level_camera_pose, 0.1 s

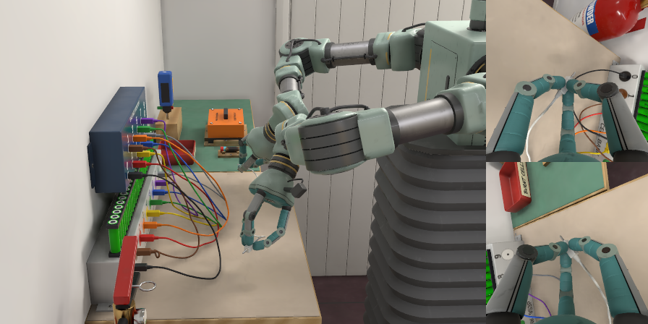R 2 578 1445, -48 73 49, 50 68 -53, 5, tips 0 -7 143, 12 4 145, -11 4 145. L 14 564 1001, -41 74 -54, -44 -68 -59, 5, tips 0 8 143, 12 -4 144, -11 -4 144. Base. Camera 635, 0 37 93, 100 0 0
R500644611452573549550568447005t500500500i500500500m500500500 L504641500459574446456432441005t500500500i500500500m500500500 B500500500

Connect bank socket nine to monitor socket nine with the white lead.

R496641612444572541557569456000t500501499i485498492m514498493 L498630512450574454446432450000t500500501i486501493m513502493
